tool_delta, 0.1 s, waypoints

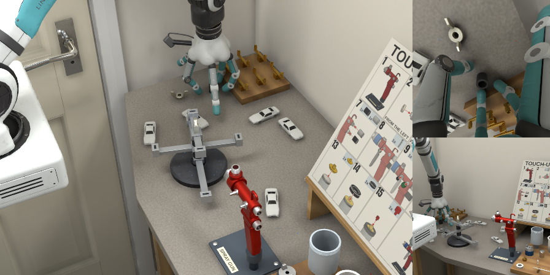R -32 1009 1340, 0 100 0, 92 0 40, 50, tips 0 -33 146, 110 -36 132, 19 26 147, -19 27 147, -110 -36 132. Base. Camera 1030, -3 66 75, 100 4 0

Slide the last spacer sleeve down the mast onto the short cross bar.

R500500500500500500490t500505501i502499497m497496500r503495500l497499496 B501500500
